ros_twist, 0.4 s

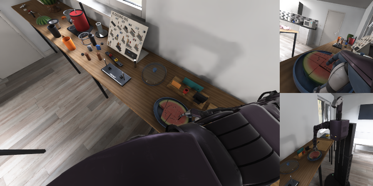R 169 -356 47, -3 55 -84, 78 53 32, 42, tips 13 2 105, 13 77 106, 5 36 62, -8 34 55, -18 33 50. Base. Head -19 61. Camera 111 -25 693, 46 -16 -88, -33 -95 0

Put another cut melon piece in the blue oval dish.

twist: {linear: {x: -0.019, y: -0.041, z: 0.101}, angular: {x: -0.29, y: -0.10, z: 0.50}}
gripper: {position: 0.035}
thumb: {thumb_x: 0.000, thumb_y: 0.017, thumb_z: 0.000}
index: {index_x: 0.000, index_y: -0.018, index_z: 0.000}
middle: {middle_x: 0.000, middle_y: 0.000, middle_z: -0.005}
ring: {ring_x: 0.000, ring_y: 0.000, ring_z: -0.003}
little: {little_x: 0.000, little_y: 0.000, little_z: -0.004}
cmd_vel: {linear: {x: 0.000, y: 0.000}, angular: {z: 0.000}}
head: {pan: 0.00, tilt: 0.00}
